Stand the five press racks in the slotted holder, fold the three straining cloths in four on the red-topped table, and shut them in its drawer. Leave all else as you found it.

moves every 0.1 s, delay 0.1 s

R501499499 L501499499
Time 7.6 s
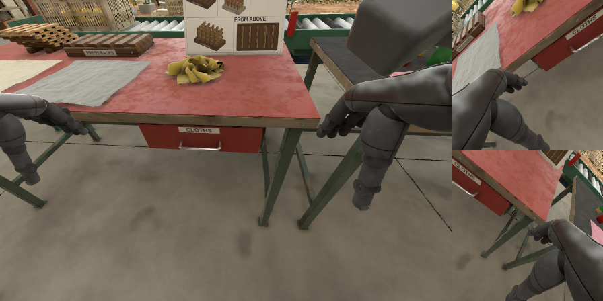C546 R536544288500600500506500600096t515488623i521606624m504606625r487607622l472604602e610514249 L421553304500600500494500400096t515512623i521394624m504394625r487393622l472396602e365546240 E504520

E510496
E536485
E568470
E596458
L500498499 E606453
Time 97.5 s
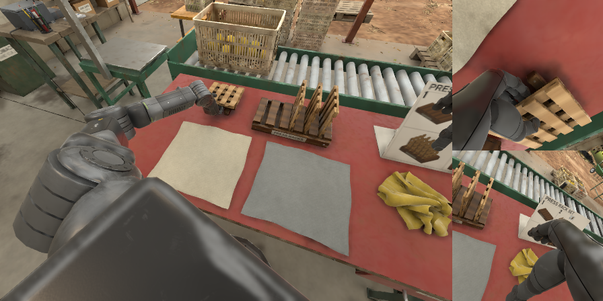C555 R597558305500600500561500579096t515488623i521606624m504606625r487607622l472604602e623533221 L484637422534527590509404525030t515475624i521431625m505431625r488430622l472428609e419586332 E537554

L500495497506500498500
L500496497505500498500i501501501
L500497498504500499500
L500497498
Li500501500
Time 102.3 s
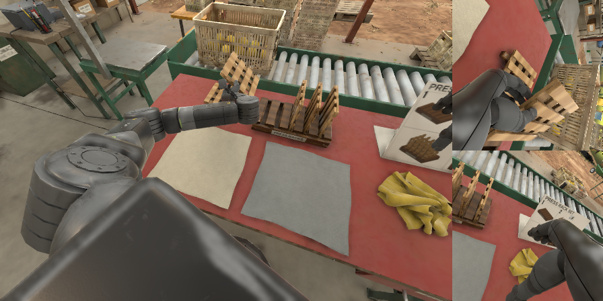C555 R597558305500600500561500579096t515488623i521606624m504606625r487607622l472604602e622533221 L508602402526495596570432478009t517458623i522433625m504435624r487436622l473437609e439591337 E537554

L526495486508498517500t500463477i498524491r501506498l500499500
L528497486507498517500
L534498486507498517500
L539498485507498516500
L545498483507498516500r500505498l500501500
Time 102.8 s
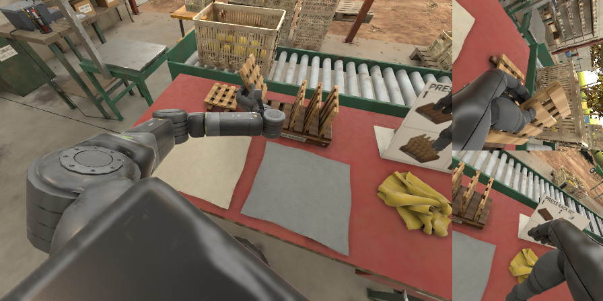C555 R597558305500600500561500579096t515488623i521606624m504606625r487607622l472604602e622533221 L523600396525491596587459474009t515458623i519433625m504434625r488436621l473436609e457593338 E537554

L548499481507498516500
L548499481507498516500
L545499483507498517500
L539499486507498517500
L531502488507498516500
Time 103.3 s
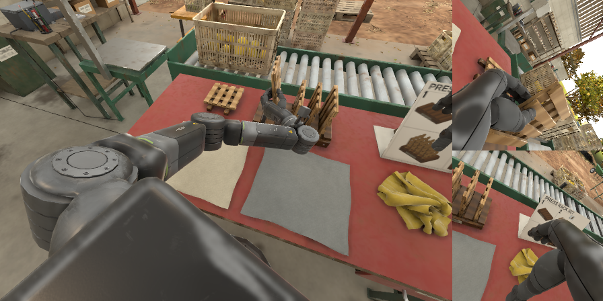C555 R597558305500600500561500579096t515488623i521606624m504606625r487607622l472604602e622532221 L547600387525487596596490474009t515458623i519433625m504434625r487436621l473437609e483593333 E537554

L521510491506499512500
L513519495504499509500
L506524497502499505500t502464478i502525490m500511496r501504499l500499500
L502524498501500503500
L499515499
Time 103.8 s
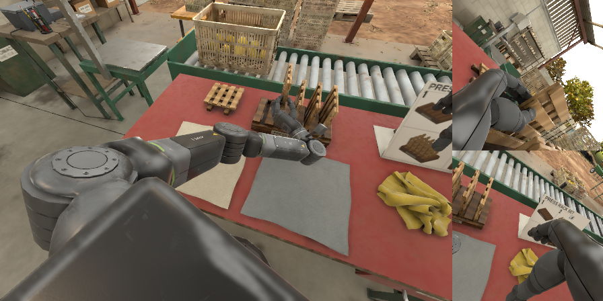C555 R596558305500600500561500579096t515488623i521606624m504606625r487607622l472604602e622532221 L556609384525484596597509477010t515458623i521433625m504434625r487436621l473436609e498594323 E537554

L498505500i497524491m501511496l500502499
hold
hold
hold
hold
hold
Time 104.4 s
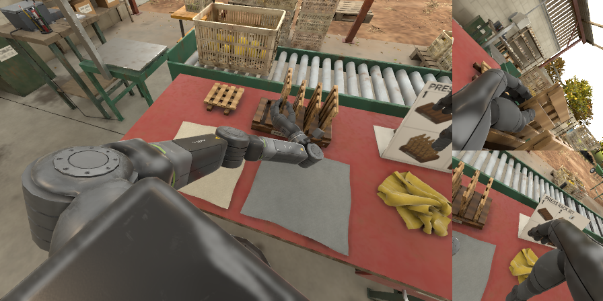C555 R597558305500600500561500579096t515488623i521606624m504606625r487607622l472604602e622533221 L556611384525484595597510476010t513458623i520433625m504434625r488435621l472436609e499595321 E537554

L498500501t505464479i500524491l501502500
hold
hold
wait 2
L498499500500501499500
L497499500500502499500
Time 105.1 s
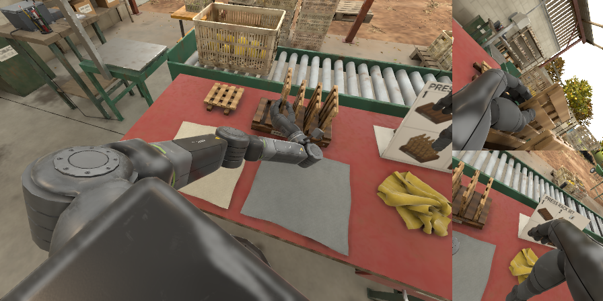C555 R597558305500600500561500579096t515488623i521606624m504606625r487607622l472604602e622533221 L555612385525484595597510476010t514459623i520433625m504434625r488436621l473437609e499596321 E537554

L497499500501503499500
L497499499501503499500
L498499500501503499500
L498500500
L499502500
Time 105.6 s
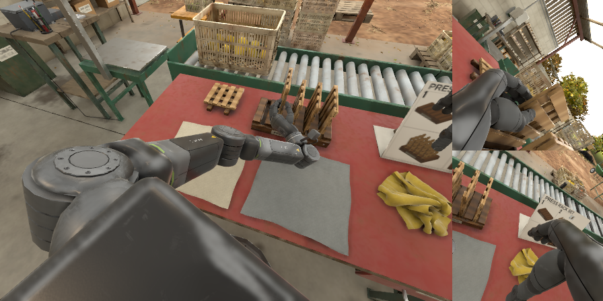C555 R597558305500600500561500579096t515488623i521606624m504606625r487607622l472604602e622533221 L555612385530482594595509472010t514459623i520433625m504434625r488436621l473437609e496596323 E537554

L499504499
L499504499t506464479i500525490r500504499l500501500
L499504500
L499504500
L499505500l500499500
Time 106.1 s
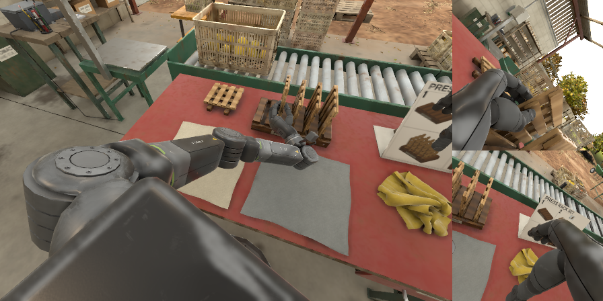C555 R597558305500600500561500579096t515488623i521606624m504606625r487607622l472604602e622533221 L555615385530483594595509471010t514459623i520433625m504435625r488436621l473437609e497597321 E537554

L499505500
L499504502
L500503503t506464479l500501500
L500503504
L499504503
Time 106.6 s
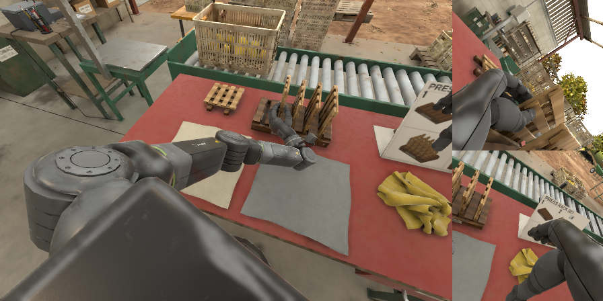C555 R597558305500600500561500579096t515488623i521606624m504606625r487607622l472604602e622533221 L556617386530482594595508471010t514459623i520433625m504434625r487436621l473437609e499598319 E537554

L499504501
L499505499
L499505499
L498507498
L499499500500500500500
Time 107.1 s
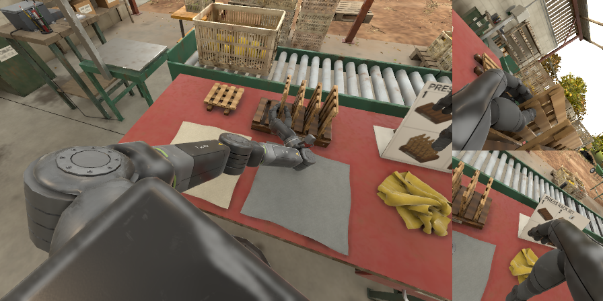C555 R597558305500600500561500579096t515488623i521606624m504606625r487607622l472604602e622533221 L556619386530481594595509471010t515459623i521433625m504434625r487436621l473437609e501598317 E537554

L499498501
hold
hold
hold
hold
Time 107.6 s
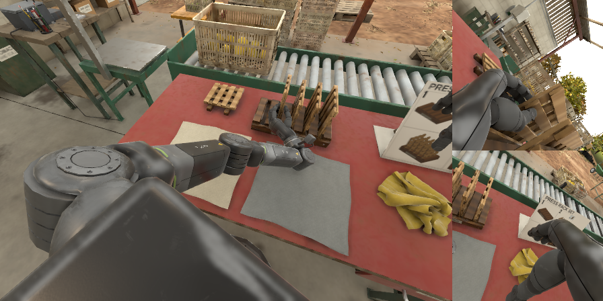C555 R597558305500600500561500579096t515488623i521606624m504606625r487607622l472604602e622533221 L556619386530482594595509471010t516458623i521433625m504435625r487436621l473437609e501598317 E537554

L499499501
L499499502
L500499503499500500500t503465480
L500498504
L500498504
